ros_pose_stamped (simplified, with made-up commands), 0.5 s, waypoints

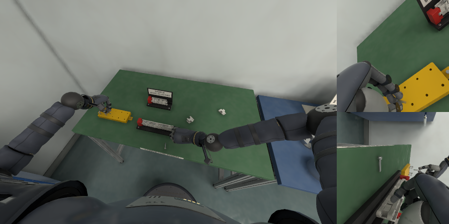R 433 -2 50, 72 25 -64, -33 94 0, 25, tips 15 19 124, 15 74 125, 6 44 74, -10 40 66, -21 39 59. L 508 402 90, 2 4 -100, -99 12 -2, 1, tips 15 -36 124, 24 -51 125, 7 -52 126, -10 -41 61, -22 -40 55. Base. Head 7 54. Camera 123 9 651, 59 7 -81, 12 -99 0
right_pose: {position: {x: 0.4329, y: -0.0022, z: 0.0503}, orientation: {x: -0.151, y: 0.894, z: 0.071, w: 0.416}}
right_gripper: {position: 0.0248}
right_thumb: {thumb_x: 0.0147, thumb_y: 0.0191, thumb_z: 0.1244}
right_index: {index_x: 0.0152, index_y: 0.0740, index_z: 0.1252}
right_middle: {middle_x: 0.0062, middle_y: 0.0438, middle_z: 0.0737}
right_ring: {ring_x: -0.0100, ring_y: 0.0403, ring_z: 0.0656}
right_little: {little_x: -0.0214, little_y: 0.0391, little_z: 0.0594}
left_pose: {position: {x: 0.5078, y: 0.4017, z: 0.0900}, orientation: {x: -0.664, y: 0.748, z: 0.009, w: 0.022}}
left_gripper: {position: 0.0010}
left_thumb: {thumb_x: 0.0152, thumb_y: -0.0357, thumb_z: 0.1242}
left_index: {index_x: 0.0239, index_y: -0.0513, index_z: 0.1252}
left_middle: {middle_x: 0.0067, middle_y: -0.0521, middle_z: 0.1258}
left_ring: {ring_x: -0.0096, ring_y: -0.0408, ring_z: 0.0609}
left_little: {little_x: -0.0216, little_y: -0.0398, little_z: 0.0554}
base: {forward: 0.0000, left: 0.0000, turn_left: 0.000}
head: {pan: 0.116, tilt: 0.936}

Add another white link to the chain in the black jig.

right_pose: {position: {x: 0.4385, y: -0.0410, z: 0.0819}, orientation: {x: -0.044, y: 0.931, z: 0.019, w: 0.362}}
right_gripper: {position: 0.0289}
right_thumb: {thumb_x: 0.0152, thumb_y: 0.0160, thumb_z: 0.1244}
right_index: {index_x: 0.0152, index_y: 0.0770, index_z: 0.1252}
right_middle: {middle_x: 0.0058, middle_y: 0.0440, middle_z: 0.0735}
right_ring: {ring_x: -0.0100, ring_y: 0.0403, ring_z: 0.0654}
right_little: {little_x: -0.0207, little_y: 0.0394, little_z: 0.0595}
left_pose: {position: {x: 0.5045, y: 0.3743, z: 0.1061}, orientation: {x: -0.664, y: 0.748, z: 0.010, w: 0.022}}
left_gripper: {position: 0.0000}
left_thumb: {thumb_x: 0.0152, thumb_y: -0.0398, thumb_z: 0.1225}
left_index: {index_x: 0.0234, index_y: -0.0484, index_z: 0.1242}
left_middle: {middle_x: 0.0066, middle_y: -0.0502, middle_z: 0.1250}
left_ring: {ring_x: -0.0097, ring_y: -0.0409, ring_z: 0.0607}
left_little: {little_x: -0.0213, little_y: -0.0399, little_z: 0.0554}
